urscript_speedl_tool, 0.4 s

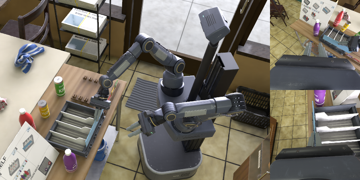R -107 1433 894, -20 73 -65, -95 1 30, 3. L 75 1246 711, -79 58 -20, -24 0 97, 24. Base. Camera 2383, 6 79 61, 100 -8 0

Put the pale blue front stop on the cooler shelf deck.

speedl(in_tool([0.035, -0.002, 0.046, 0.00, 0.04, -0.01]), a=5) # right
rq_move(254) # right
speedl(in_tool([0.000, 0.000, 0.000, 0.00, 0.00, 0.00]), a=5) # left
rq_move(199) # left
set_base([0.000, 0.000, 0.000])
